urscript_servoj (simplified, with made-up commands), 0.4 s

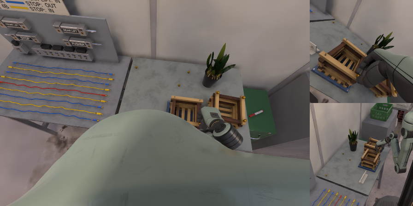R joints 75 -7 136 31 -104 -42, 273 -287 179, 0 0 -100, 95 -32 0, 8, tips 19 41 149, 31 69 150, 7 68 149, -14 51 67. Torso joints 779. Base. Camera 91 -12 878, 43 -8 -90, -19 -98 0
servoj([1.3076, -0.1301, 2.3787, 0.5346, -1.8120, -0.7326])
rq_move(236)
set_thumb([0.019, 0.041, 0.149])
set_index([0.031, 0.069, 0.150])
set_middle([0.007, 0.068, 0.149])
set_ring([-0.014, 0.051, 0.067])
set_torso([0.779])
set_base([0.000, 0.000, 0.0000])

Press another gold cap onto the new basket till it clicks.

servoj([1.0855, -0.0320, 2.3390, 0.4309, -1.7869, -0.5506])
rq_move(187)
set_thumb([0.020, 0.031, 0.149])
set_index([0.030, 0.081, 0.150])
set_middle([0.008, 0.081, 0.149])
set_ring([-0.014, 0.049, 0.078])
